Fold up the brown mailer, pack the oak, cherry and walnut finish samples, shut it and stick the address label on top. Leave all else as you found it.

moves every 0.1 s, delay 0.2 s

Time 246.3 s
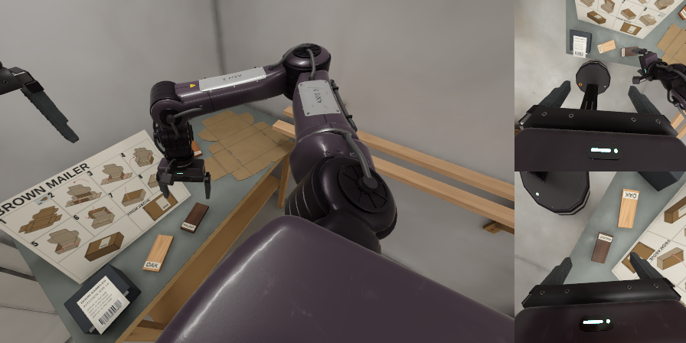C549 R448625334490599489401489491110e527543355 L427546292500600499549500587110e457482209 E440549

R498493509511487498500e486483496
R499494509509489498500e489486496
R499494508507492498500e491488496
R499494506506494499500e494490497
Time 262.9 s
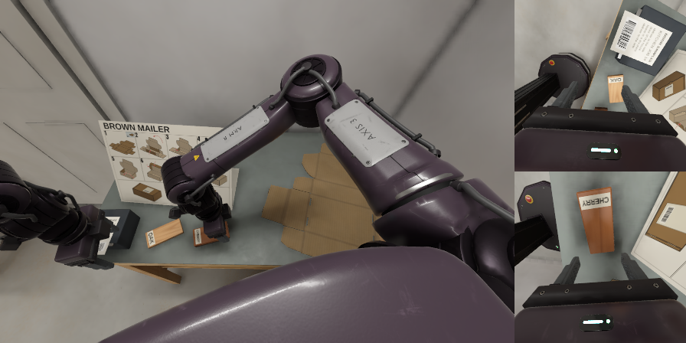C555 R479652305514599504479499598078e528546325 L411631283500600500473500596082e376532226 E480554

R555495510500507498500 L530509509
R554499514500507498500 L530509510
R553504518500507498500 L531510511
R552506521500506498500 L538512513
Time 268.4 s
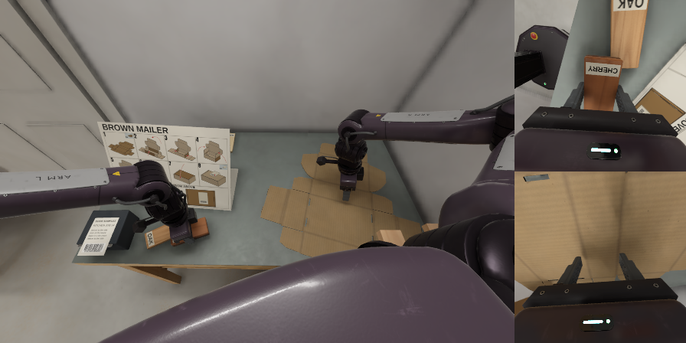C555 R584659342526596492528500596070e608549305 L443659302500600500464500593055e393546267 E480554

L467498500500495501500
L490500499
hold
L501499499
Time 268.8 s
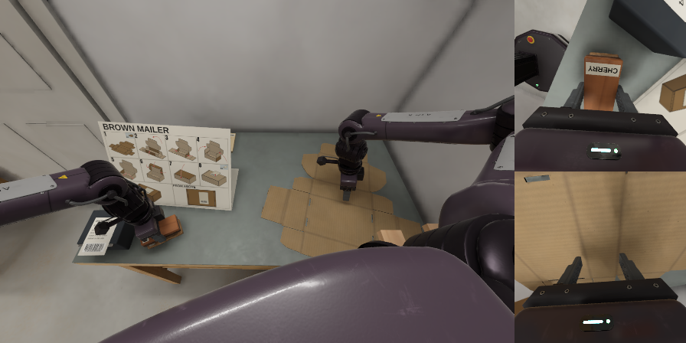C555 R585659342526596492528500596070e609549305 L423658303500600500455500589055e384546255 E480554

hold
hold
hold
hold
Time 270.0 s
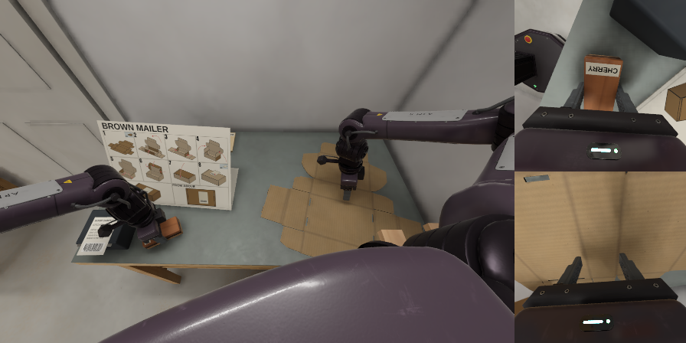C555 R585658342526596492528500596070e609549304 L422662303500600500454500589055e383550255 E480554

hold
hold
hold
hold
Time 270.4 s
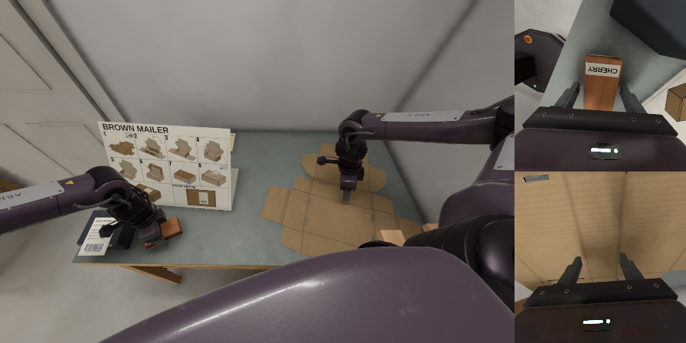C555 R585659342526596492528500596070e608549305 L422663303500600500454500589076e383552255 E480554

R500508498 L499490498
R499516498e493511506 L499480499
R500514498 L500477500
R500508499 L500477499
R500505499 L500477498
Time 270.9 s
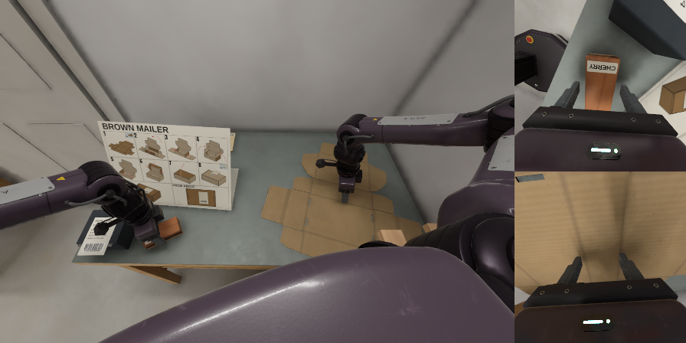C555 R585663342526596492528500596070e607551306 L422657303500600500454500589076e383549253 E480554

R499504499 L500479498
L500487499
hold
hold
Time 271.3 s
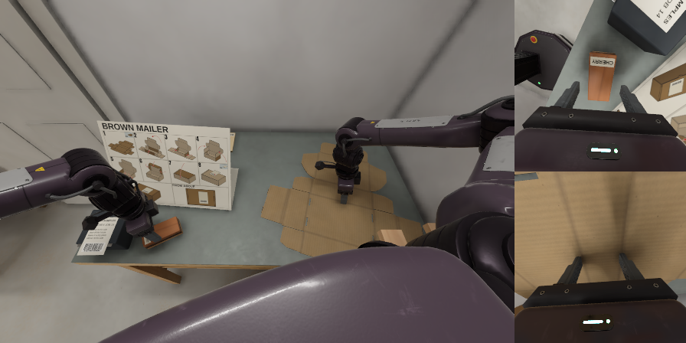C555 R585666342526596492528500596070e607552307 L422649302500600500454500589076e381545251 E480554

hold
hold
R500501499 L522499493498491500469e508498514
R498502499e498505502 L545498488496481500500e515502526
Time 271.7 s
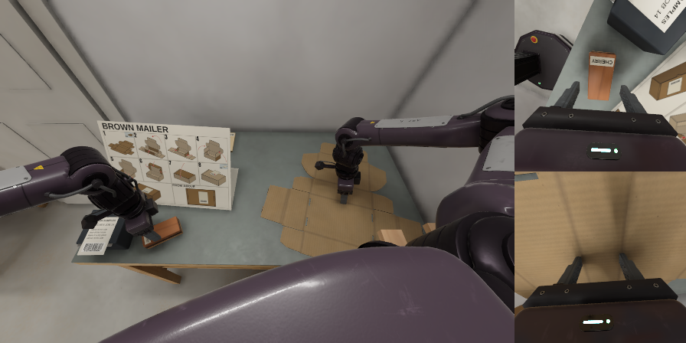C555 R585666342526596492528500596070e607552307 L422648303500600500454500589076e381545251 E480554

R489503501500495500500e495506505 L554497487496477500500
R477503502500490500500e488507511 L554497487496477500500
R469503503500487501500e485504514 L552497487495477500500
R469503504500487501500 L552498488495477500500
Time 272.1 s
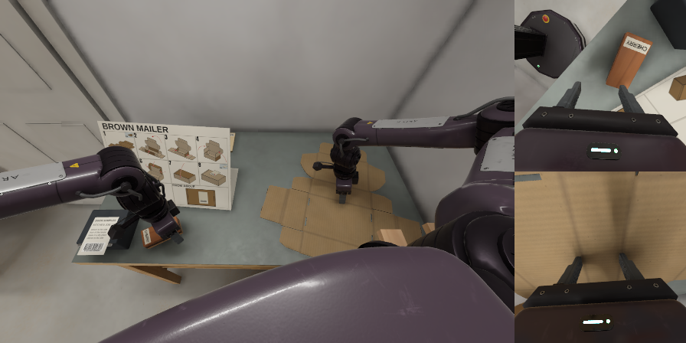C555 R582666343527596494523500597070e606553308 L441647299501600495431504573064e386546260 E480554

R469503504500487501500 L552498487496477500500e530502528
R470503503500487501500 L553497487496477500500e533498528
R470503502500486502500 L553496487496477500500e534496526
R469503502500486502500 L552498487496478499500e533502521
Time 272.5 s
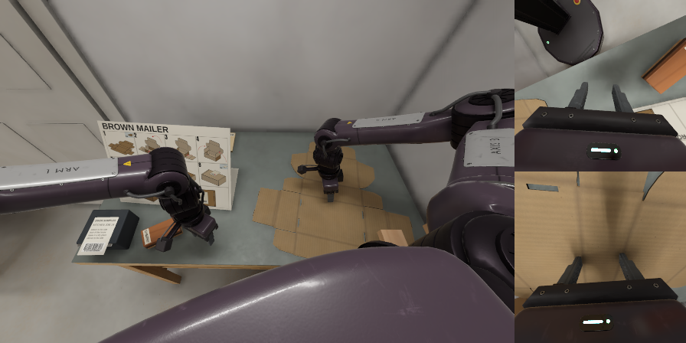C555 R570666345529596499505500600070e599554313 L465646293503599489411508544045e399549273 E480554

R469503503500487501500 L548504489496479499500
R469503503500487501500 L544510489496480500500
R468503503500486501500 L543511490496481500500
R469503503500486501500 L544511490497481499500
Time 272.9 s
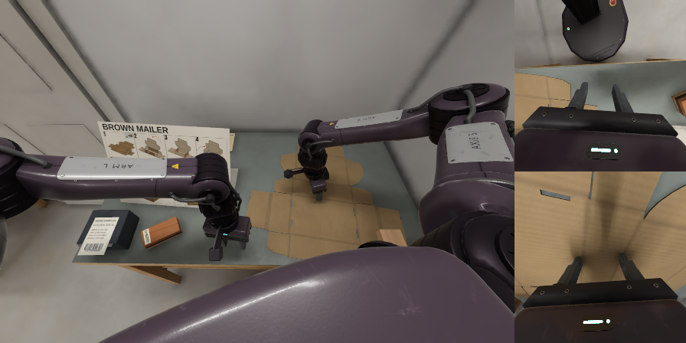C555 R557666347528596504485500599070e591555318 L487648288508598484401510511045e413551283 E480554

R469503502500487501500 L544512489497481499500
R471503502500488500500 L543511490497481500500
R481503502500492501500 L543511490497481500500
L541510490497483500500
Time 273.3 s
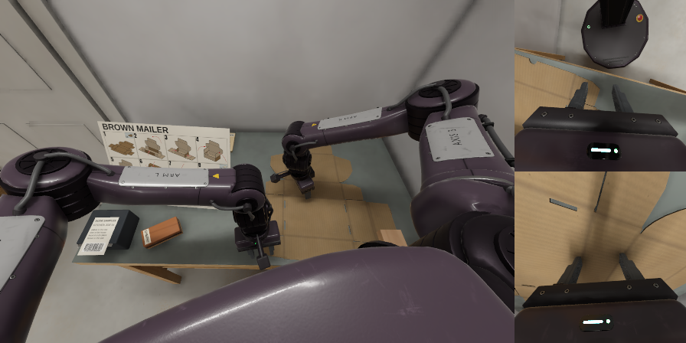C555 R545666348527596510466500594070e583556322 L507653283513597482402510481045e427562287 E480554

L525506494498490500500
L507501498
L498500499500499499500
hold
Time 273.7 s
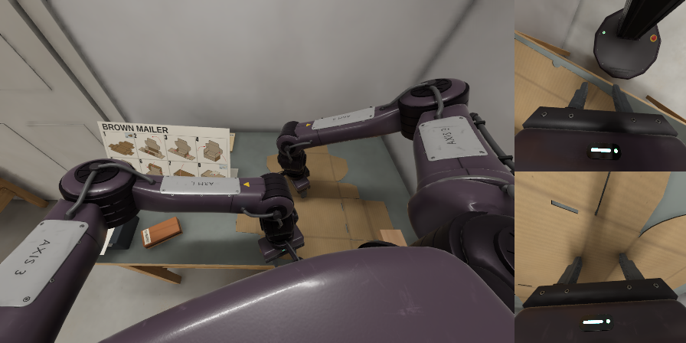C555 R542666348525596511462500592070e580556324 L521657281516597481408508462045e439569288 E480554

L499499499
hold
hold
L499500500
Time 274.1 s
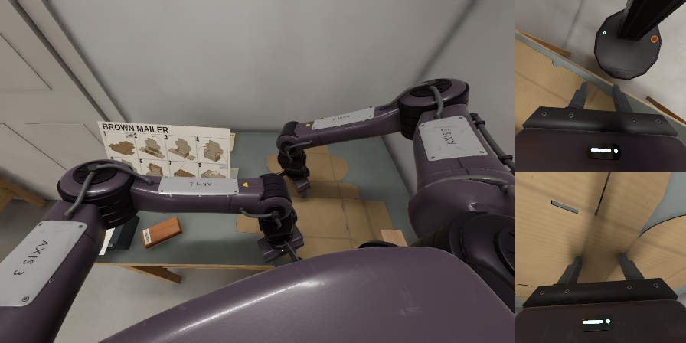C555 R542666348526596511462500592070e581556324 L521657280517597481408509461045e439569287 E480554

hold
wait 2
R514490498500491501475 L497500519505503501500
R531480498501481502500 L493500539510507501500
R546480497501474502500 L493499544511508501500
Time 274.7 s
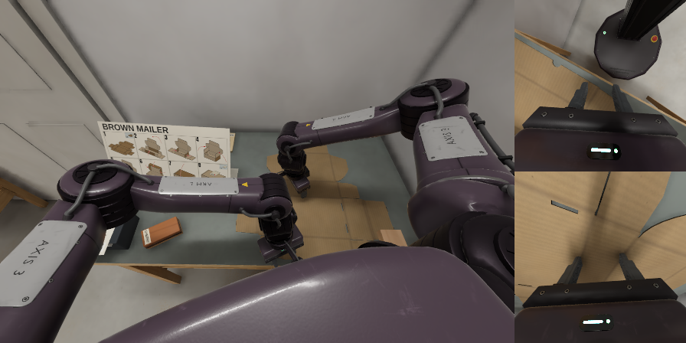C555 R542666348526596511462500592070e581556324 L521657281517597481408509461045e439569287 E480554

R553486494501469502500 L493499542511507501500e504484504
R553489494501469503500 L493499541511507501500
R550491495501469503500 L492499541511506501500
R547498495501470502500 L491499542511506501500
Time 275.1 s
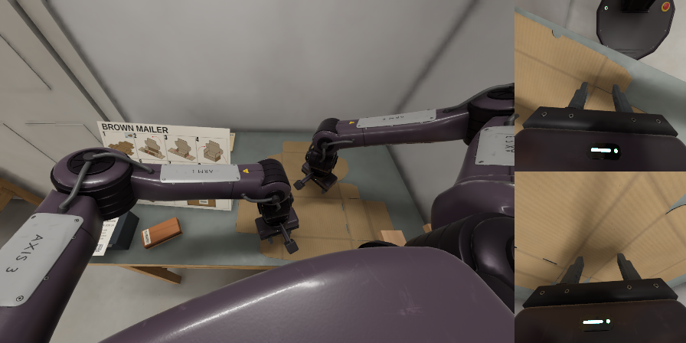C555 R560659347517597520430498571056e605550307 L518656299514599494404512473045e441563288 E480554

R547505495501471501500 L491500544511507501500
R548508495501471502500e517502454 L491503549513508502500
R547508495501472502500 L491505556515509502500
R532505496501481501500 L490507560515510502500e507507499
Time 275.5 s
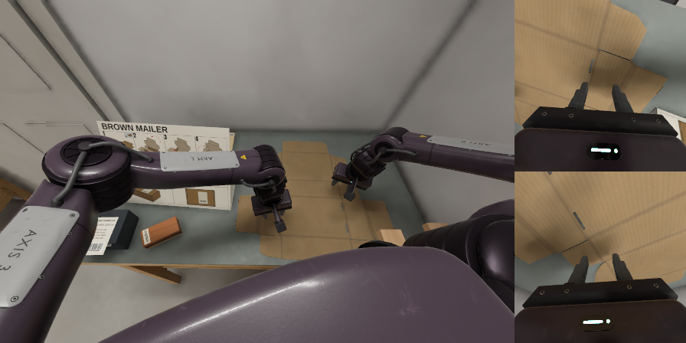C555 R579657346504597525408494538045e623553279 L515656316512599507402513484045e441558290 E480554

R511501498501492500500 L490507559515510501500e505518498
L492505538510506501500e505516498
L495502513
hold
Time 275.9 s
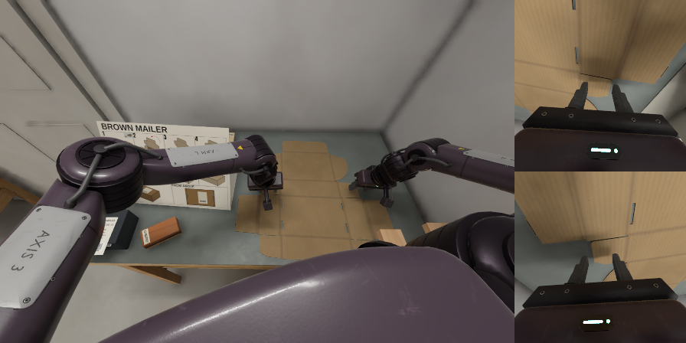C555 R595661344493596526401491505045e625552269 L510659345512595529401512503045e444561289 E480554

hold
hold
hold
hold
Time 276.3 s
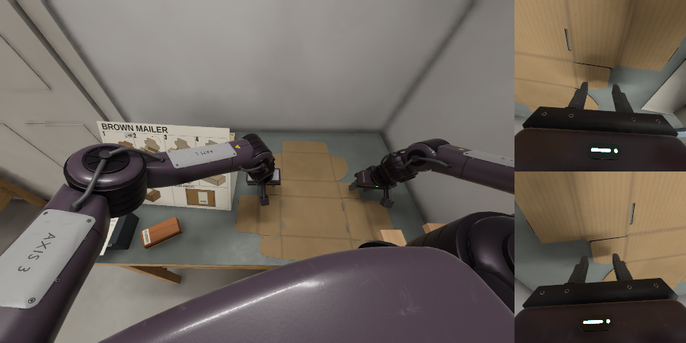C555 R596661344493596526400492505045e626552268 L510660349512594532401511505045e445562289 E480554

L499500498
hold
hold
hold
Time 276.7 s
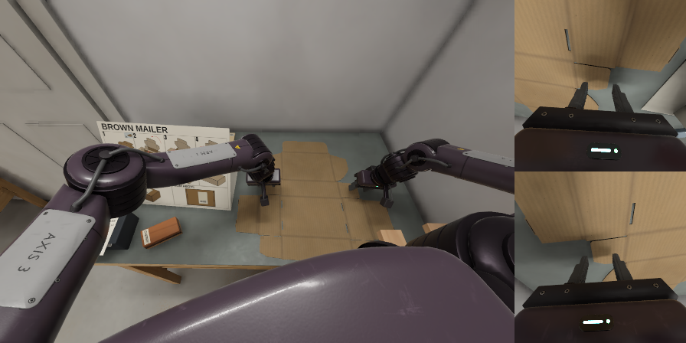C555 R596661344493596526400492505045e626552268 L510660348512594532401511505045e445562289 E480554

R499506500 L500506498
R499513500 L500513498
R499513499 L500513499
R499509499500500501500 L501509499
R500504499 L500505498
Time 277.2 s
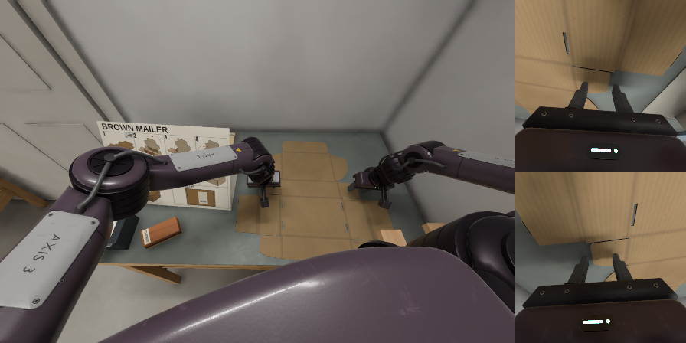C555 R596664345493596526400492505045e625552271 L510663348512594532401511505045e446564289 E480554

hold
hold
R495501499 L504501498
R490501499500499500500 L508500497500499499500e507506499
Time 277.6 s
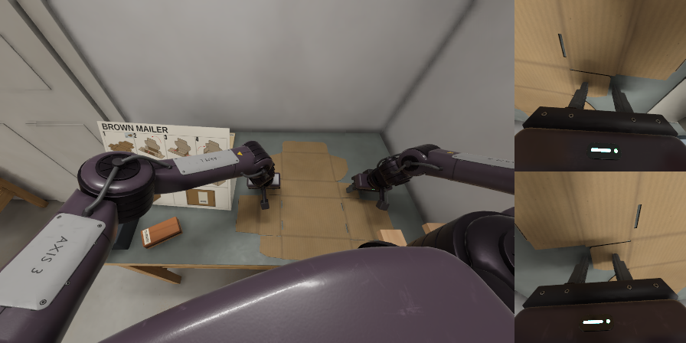C555 R596666345493596526401491505045e625552273 L510666349512594532401511505045e447566289 E480554

R488500502500497501500 L506500495500497499500e503510498
R488500507500495501500 L498500493499496500500e498508498
R487500512500493501500 L494500490498494499500e495506499
R486500514500491502500 L493500489498492499500
